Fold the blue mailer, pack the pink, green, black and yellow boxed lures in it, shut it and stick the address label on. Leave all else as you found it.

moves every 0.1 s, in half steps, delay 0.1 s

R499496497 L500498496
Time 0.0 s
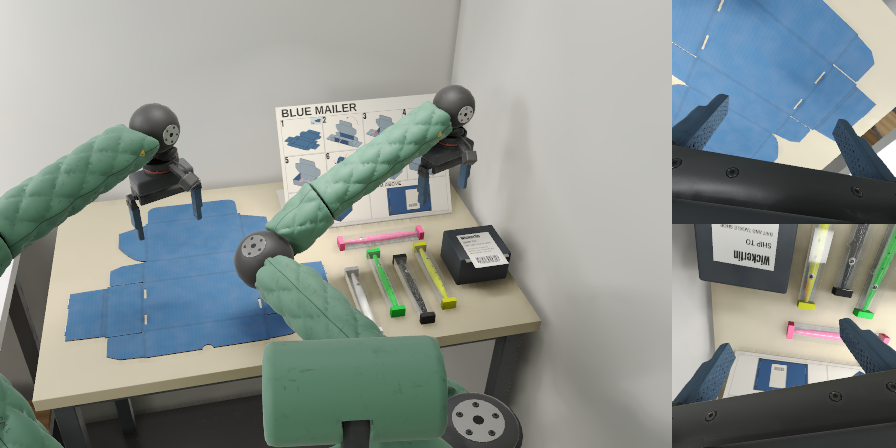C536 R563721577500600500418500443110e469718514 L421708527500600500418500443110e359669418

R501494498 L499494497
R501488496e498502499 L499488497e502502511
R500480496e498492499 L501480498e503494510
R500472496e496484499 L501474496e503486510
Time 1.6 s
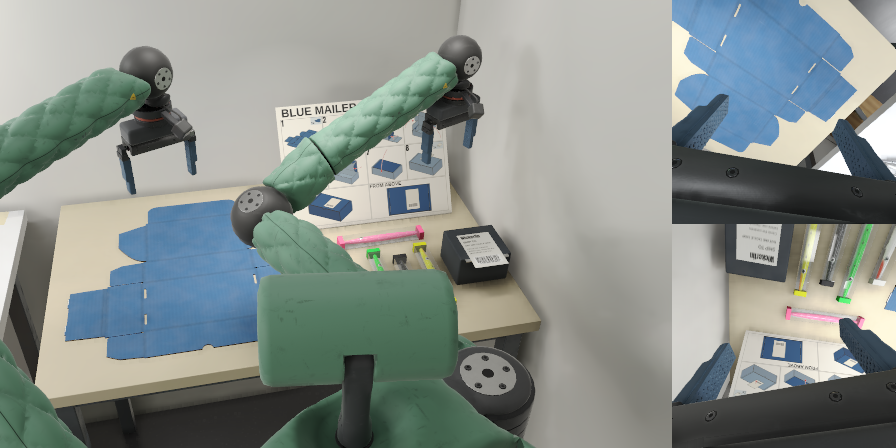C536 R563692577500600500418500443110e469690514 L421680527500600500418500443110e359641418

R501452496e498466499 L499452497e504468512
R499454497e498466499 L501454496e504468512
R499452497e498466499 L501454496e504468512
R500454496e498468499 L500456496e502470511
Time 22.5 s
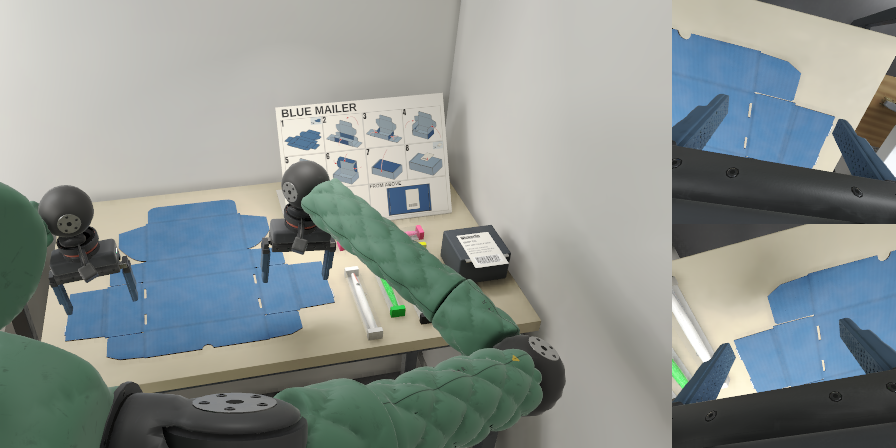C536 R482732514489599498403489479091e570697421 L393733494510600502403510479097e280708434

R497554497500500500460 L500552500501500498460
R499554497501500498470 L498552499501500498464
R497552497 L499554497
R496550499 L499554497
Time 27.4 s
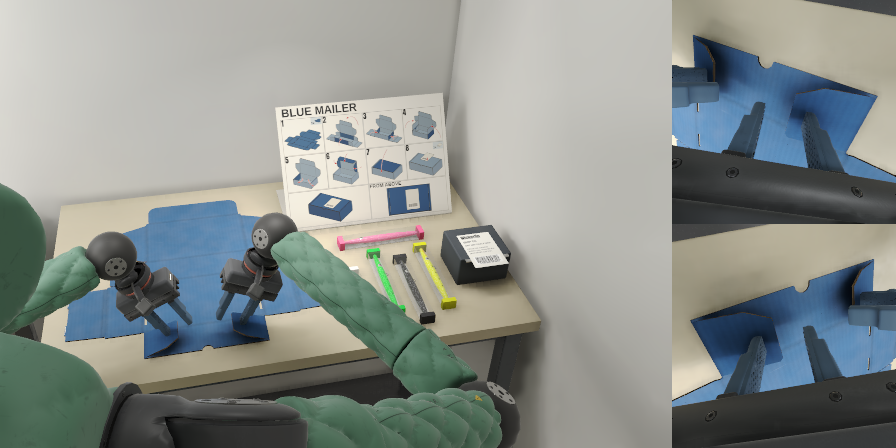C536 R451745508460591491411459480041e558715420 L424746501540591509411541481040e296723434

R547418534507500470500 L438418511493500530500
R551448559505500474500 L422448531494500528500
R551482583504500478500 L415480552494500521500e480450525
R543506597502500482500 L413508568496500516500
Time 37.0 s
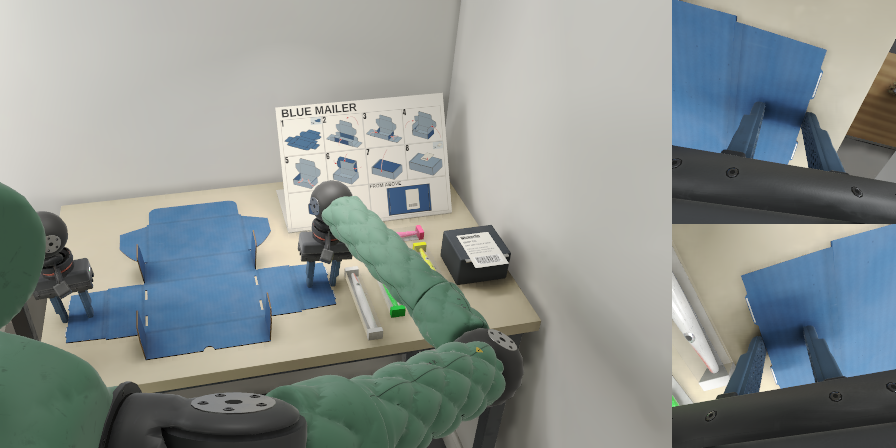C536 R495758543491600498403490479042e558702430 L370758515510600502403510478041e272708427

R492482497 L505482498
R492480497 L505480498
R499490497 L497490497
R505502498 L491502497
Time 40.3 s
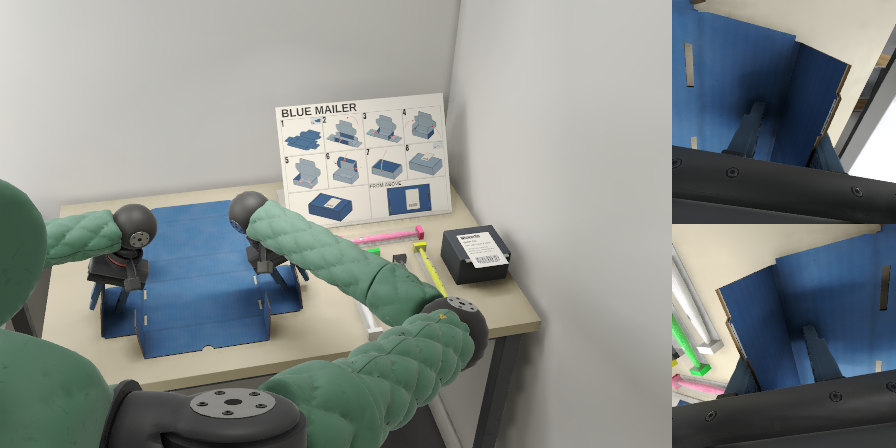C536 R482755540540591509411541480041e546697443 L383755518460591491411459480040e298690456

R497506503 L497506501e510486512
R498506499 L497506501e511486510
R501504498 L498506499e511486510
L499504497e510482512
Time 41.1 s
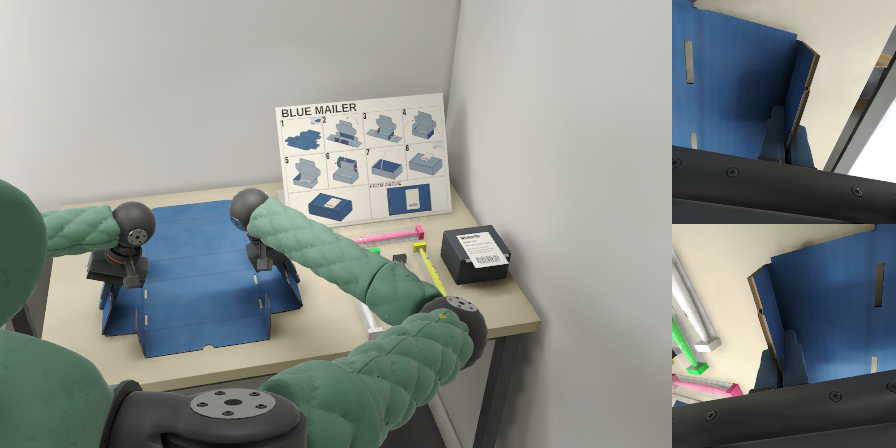C536 R481752541537593508410538480002e547696443 L383752519463592492410462480002e296680459

R469450491498498510500 L529450502502500488500
R463456491498498512500 L537456505502500488500
R457464489498500512500 L542462507503500486500
R454474487498500512500 L546470508503500486500
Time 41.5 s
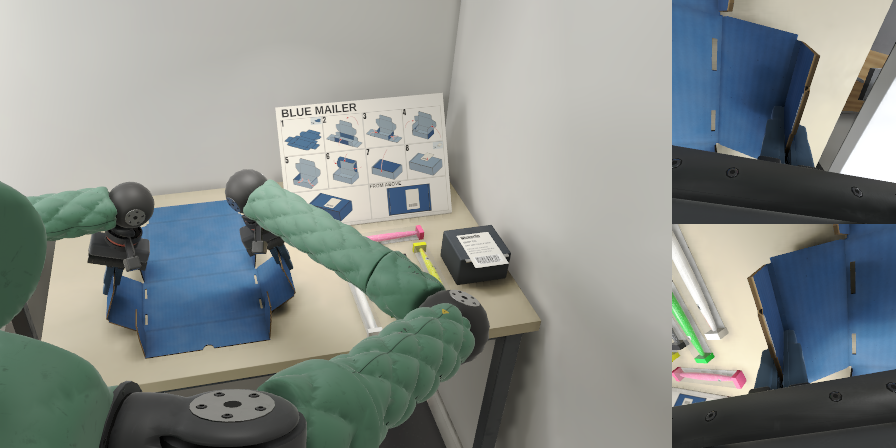C536 R475742539532595507408532480002e546694445 L388742520468595493408467479002e297677461

R449480488497500514500 L550478510503500486500
R449486488497498514500 L550486510504500489500
R467496492 L532496505503500492500
hold
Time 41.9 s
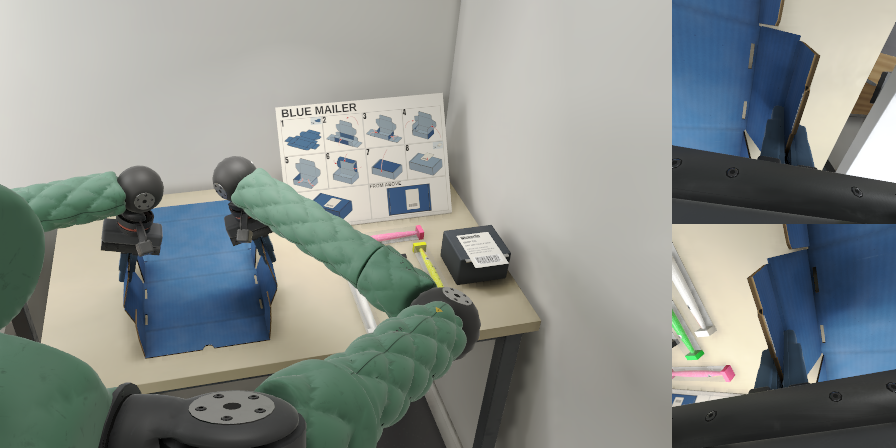C536 R466737537525597505406526479002e543695446 L397737522475597494406474479002e302677463

hold
hold
R497506497501500503533 L501508498501500496533
hold
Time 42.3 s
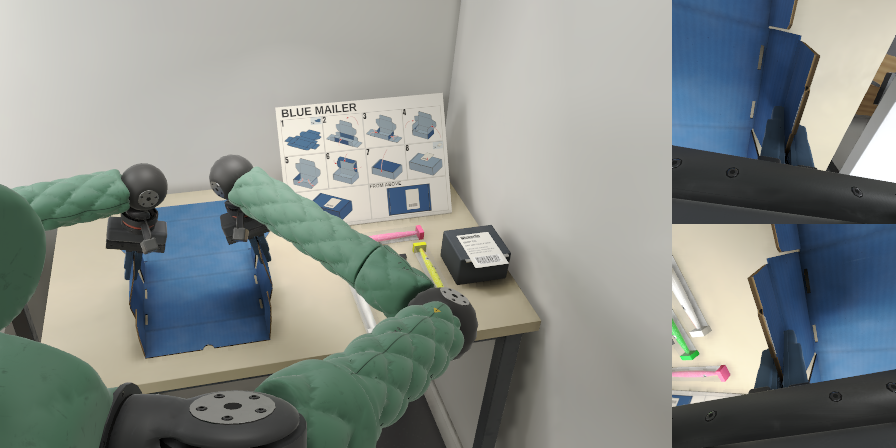C536 R466737537525597505406525479002e543695446 L398737522476597494406475479002e302677463

hold
hold
hold
hold
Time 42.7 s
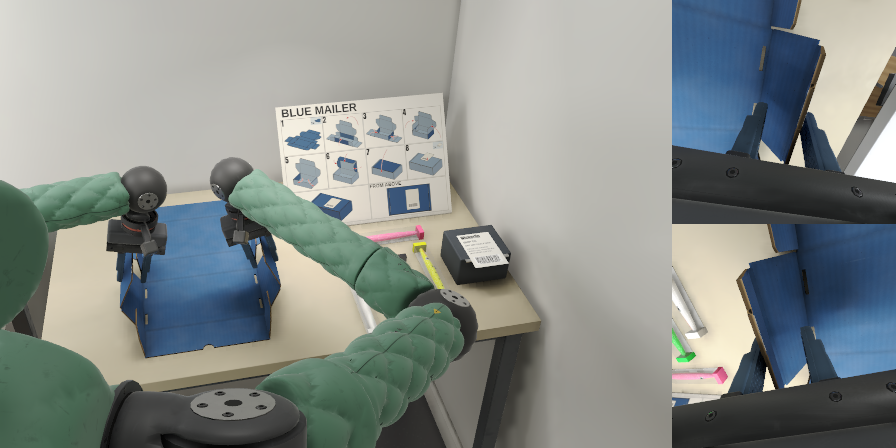C536 R466738537524597505405524479035e543696446 L398738522476597494405476479035e301678463

R503494497499500504500 L496492494501500496500
R526490503496500518500 L471490492504500482500
R548478509494500534500e535500474 L448480490508500467500e415508452
R544446503499500538500e544492473 L451448495505500463500e418496455
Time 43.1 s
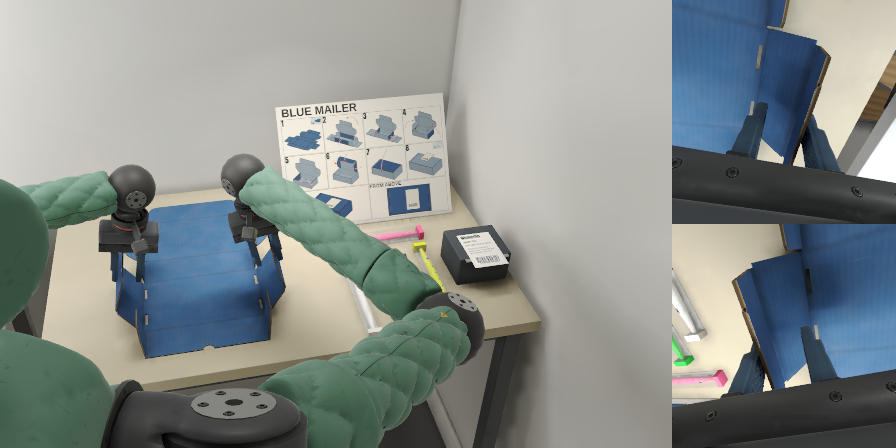C536 R471736538511599503403512478035e548696442 L393736521489599497403488478035e290678457

R521426491508498531500 L475424506498500470500e455488477
R504454472528498523500 L497448526488500481500
R494494457547500517500 L506488547476500489500
R492518452555502514500 L514514554472500494500
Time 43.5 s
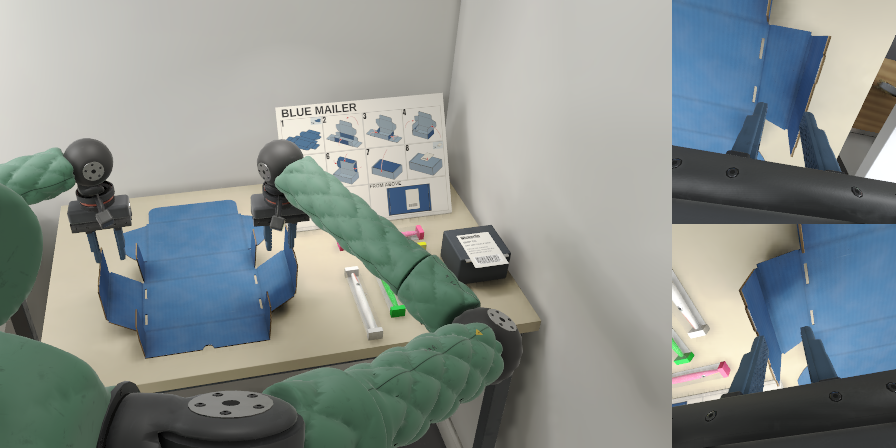C536 R473727533493597522402498478035e562697430 L390726526505599489402503478035e287677456

R489522449555502512500 L514518554472500496500
R487520448555500512500 L511518551474500497500
R484520445558500511500 L509516552474500495500
R485518443558500511500 L509516550474500495500
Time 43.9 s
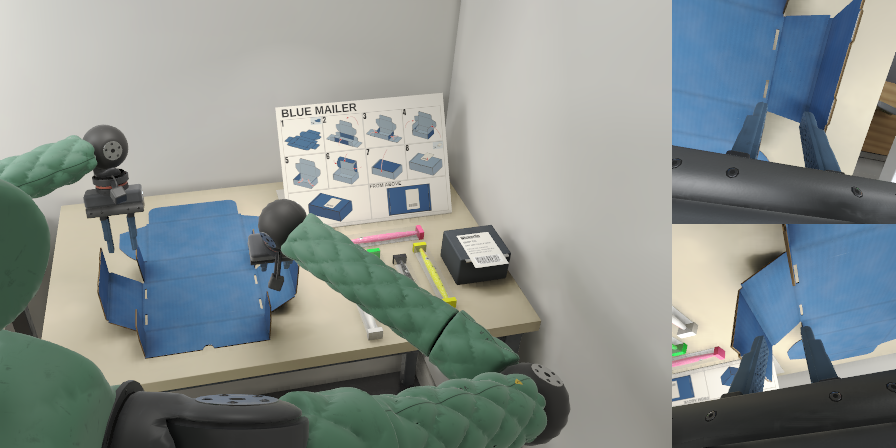C536 R471732523485579560402499478035e574706409 L393731539509594468402501478035e302679463

R486516446556500510500 L509516550475500497500
R489514449550500510500 L510518553474500497500
R490512458541500509500 L509516550476502495500
R490508469531502507500e494540447 L503510531486502497500
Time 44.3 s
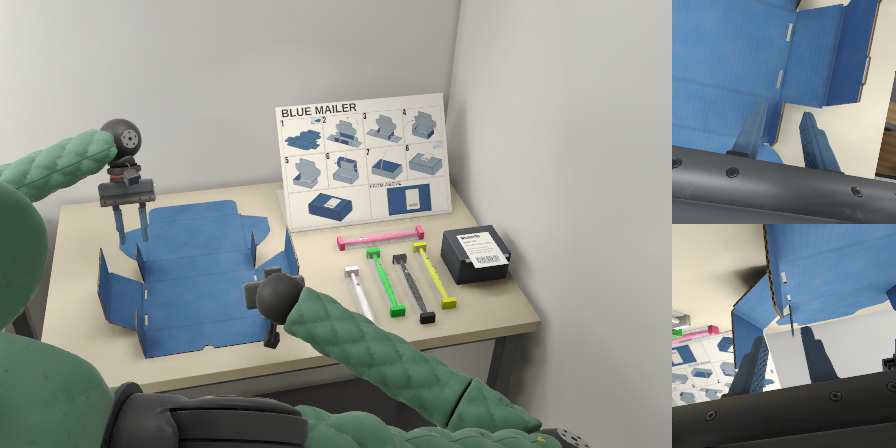C536 R469735512480551584403500478035e579716389 L396735550511586450402500478035e321679470

R493506478522502504500
R494500487
hold
hold
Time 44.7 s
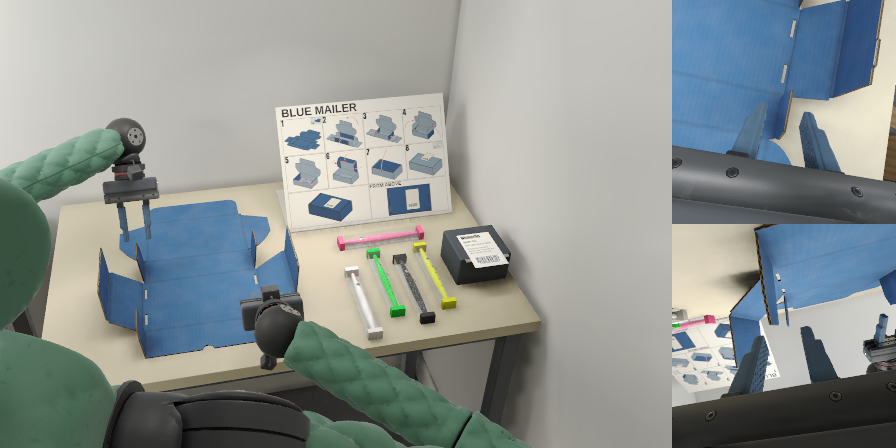C536 R468736509480542588402500478035e578720383 L395735551512585449402500479035e324679470

R501500498500500500500
R501500498 L501500498
R499510497 L501514498
R496520499 L499532497
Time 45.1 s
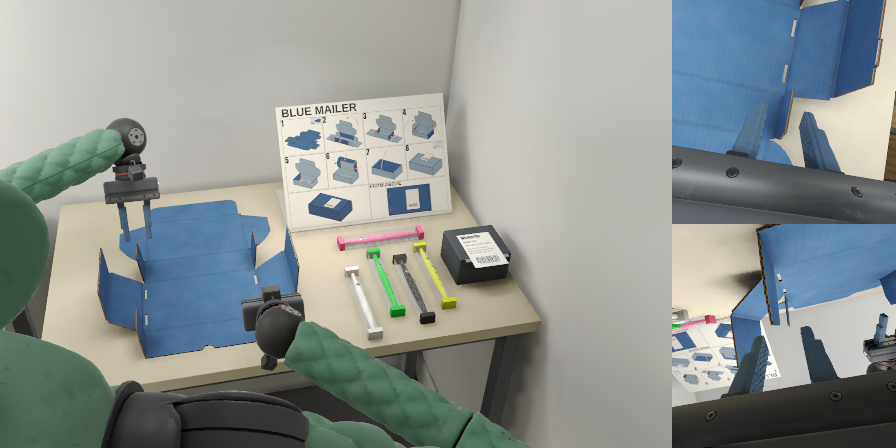C536 R468737509480543588402500478035e578720383 L396737552511585449402500479035e324679470

R496524499 L498540499e538510506
R496526499 L498540499
R499526497 L498538499
R499524497 L499538497
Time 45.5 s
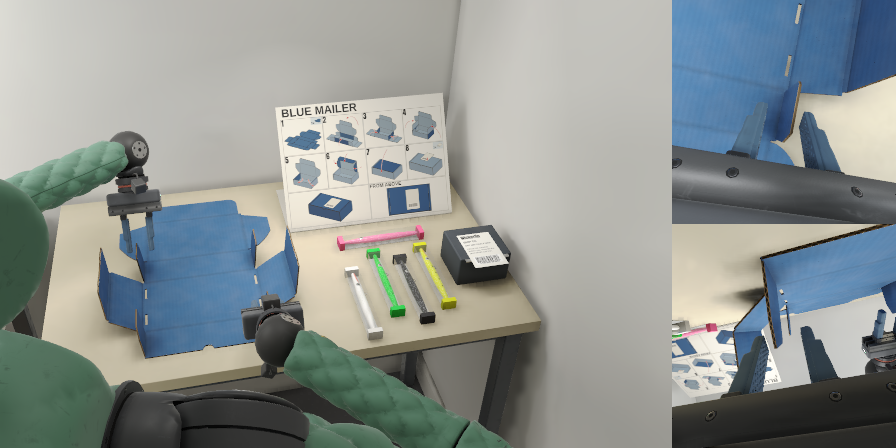C536 R468744509480543588402500478035e577723381 L396746552511585449402500479035e327682470

R499514497 L497524497
hold
hold
hold
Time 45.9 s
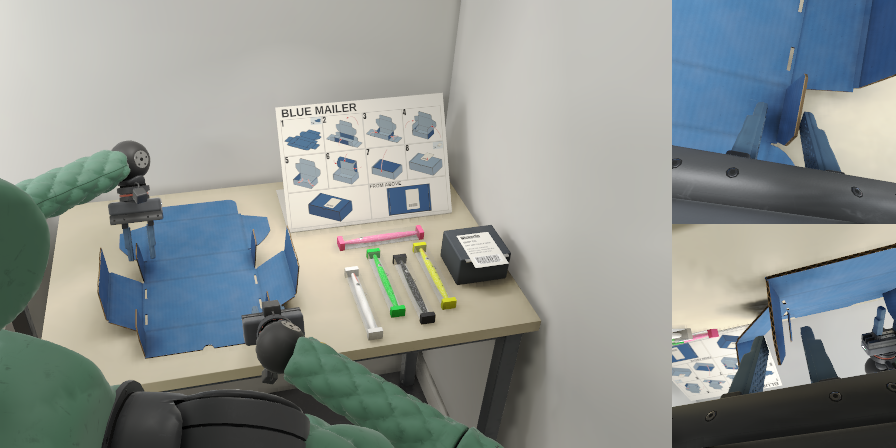C536 R468746509480542588402500478035e576724380 L396750552511585449402500479035e328684470

R498496499500502500465 L499496497500500500465
hold
hold
hold
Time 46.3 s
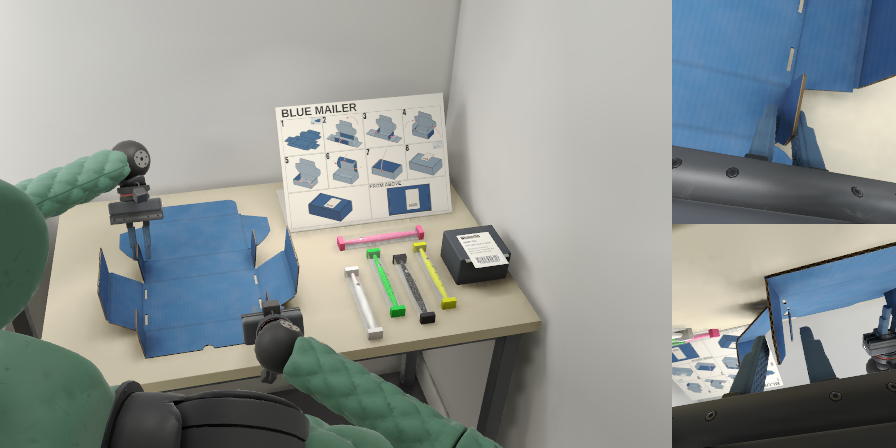C536 R468746510481543588402500479012e576724380 L396749552511585449402500479002e328684470

hold
hold
R498496499498500499500 L499496497504500501500
R495492509481500495500 L499490491518500504500
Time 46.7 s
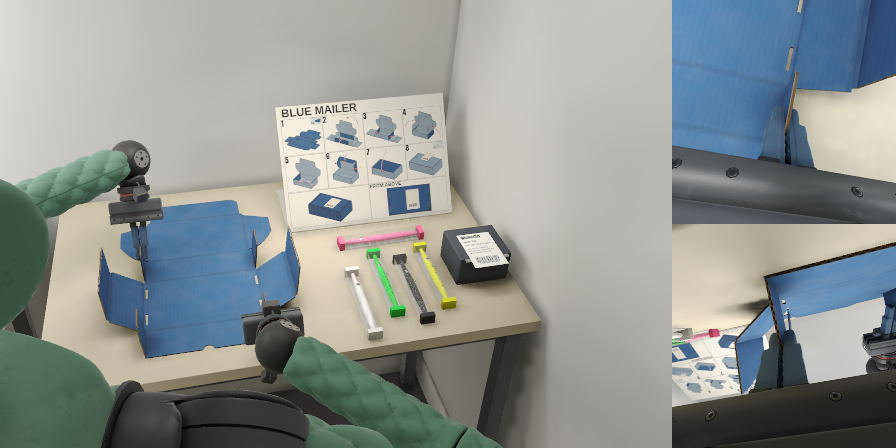C536 R468746510481543588402500479002e576724381 L396749552511586450402500479002e328684470

R494488517462500493500 L499486485536500507500
R491488524453500489500e489452600 L499484480542500507500
R491490524451502488500e480458601 L501486479542502507500
R493492525450502490500 L506486479544502508500e449488488
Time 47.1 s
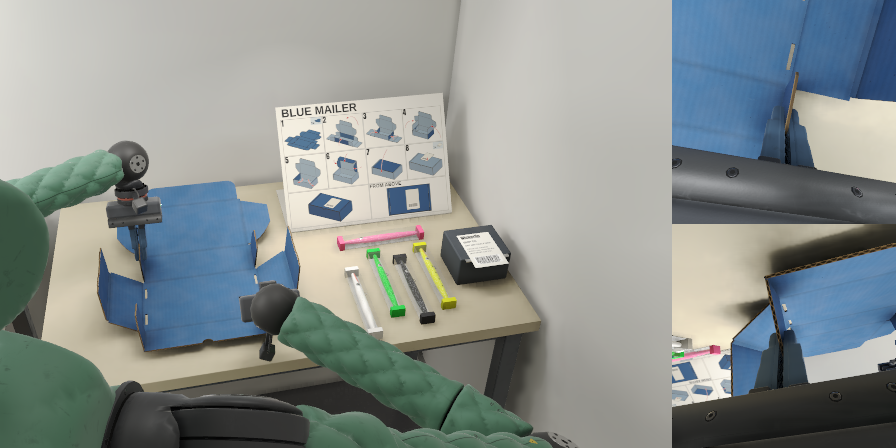C536 R467744514485570570402500478002e575714399 L396747549505597477402499478002e311682465

R494494528450502490500 L506488479544502508500
R492498527453502489500 L505490476541502509500
R491502524453502489500 L505492476540502508500
R491504524450502490500 L505494476542504507500
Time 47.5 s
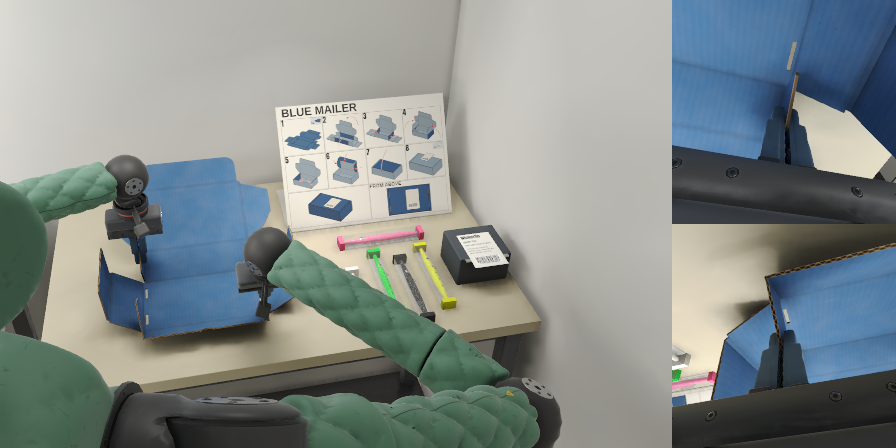C536 R466743520491591540402500478002e566708417 L397745545497599511403499477002e299680461

R491508524453502489500 L505496476542504507500
R490512526453502489500 L503498474541502509500
R491514524453502489500 L503500474541502509500e486506491
R492518523455504490500 L505502476541502509500
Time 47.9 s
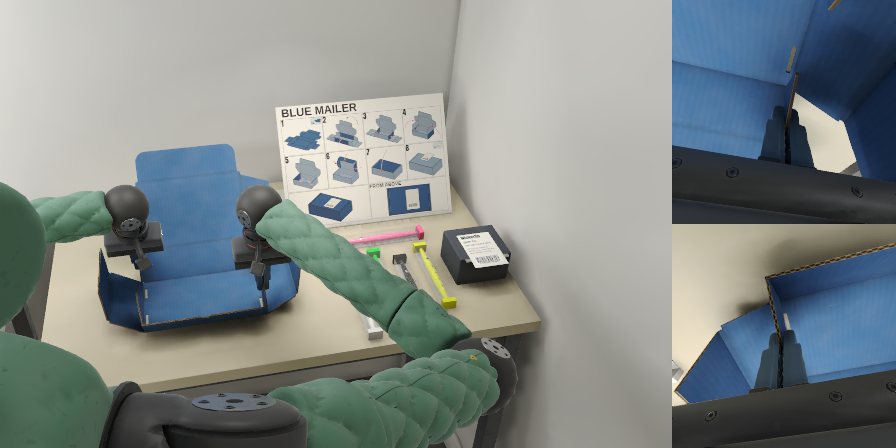C536 R465744525499600503403500477002e552705433 L398745540490590542403500478002e293680458

R491522520457502490500e427474571 L506502479541502509500
R491524518457502490500e433452573 L504506478541502509500
R494526515459502489500e434446569 L504506478541504509500
R495520509475502493500e453462547 L505508481539502510500
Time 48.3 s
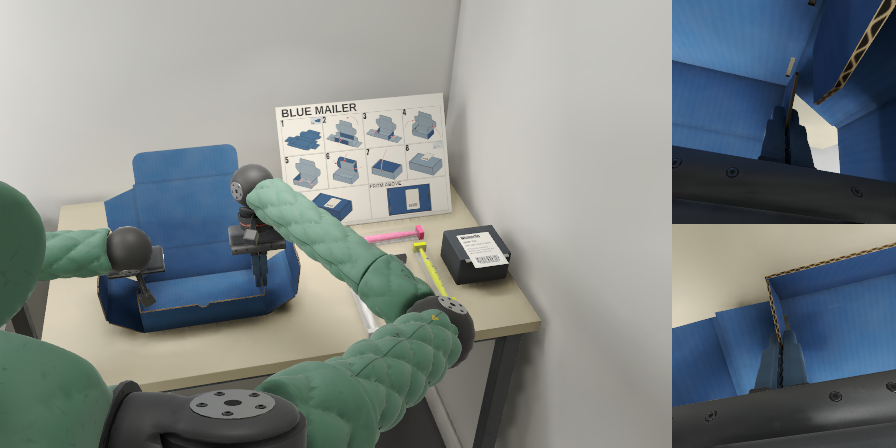C536 R464748530507594467402500478002e539695448 L399746536485572568402500478002e291684455

R497514503492502497500e477480523 L504508482535502509500
R500510500502502501500e488496510 L505506487526502505500
L503502491518502504500
L504500495
